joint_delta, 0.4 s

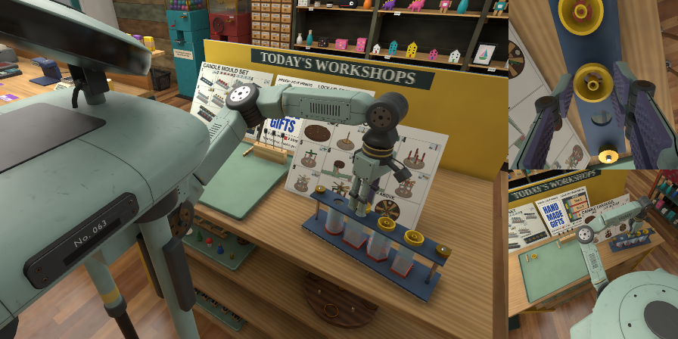R joints 3 115 80 94 64 98 15, 514 -403 157, 0 0 -100, -90 43 0, 38. Torso joints 621. Base. Camera -120 -442 652, 72 40 -56, 48 -88 -2

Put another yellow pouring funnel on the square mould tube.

R499495505507505493498490
